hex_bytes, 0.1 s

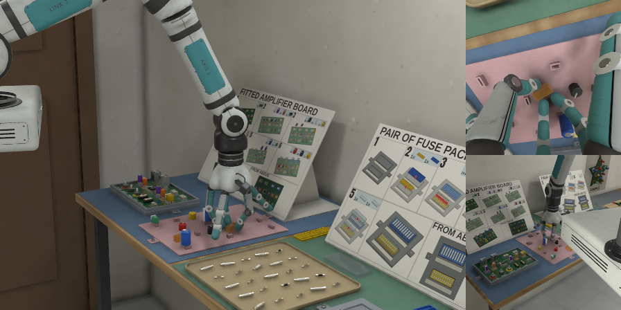R -2 632 1654, 0 100 0, -82 0 57, 25, tips 0 -20 147, 111 -36 131, 12 17 147, -12 17 147, -111 -36 131. Base. Camera 650, 0 27 96, 100 0 0

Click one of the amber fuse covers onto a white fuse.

800800800800800800E088008217FF8008008007EE7E78008147E47FF800800800800800800
